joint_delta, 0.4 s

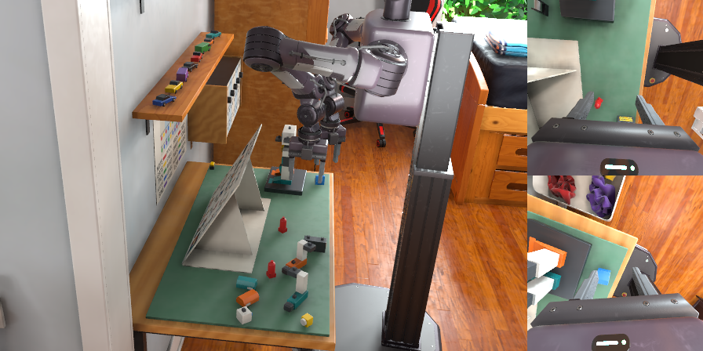R joints 72 63 -121 134 -58 -37 31, 219 -216 82, 0 0 -100, -85 -52 0, 62. L joints 103 19 -127 134 -57 -13 110, 255 86 156, 0 0 -100, -100 -4 0, 76. Torso joints 740. Base. Camera 94 1689 954, 16 -88 -45, -98 -20 4

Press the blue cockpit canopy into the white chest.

R460396527461478487753500 L363791424534512306217500 T499 B500500500
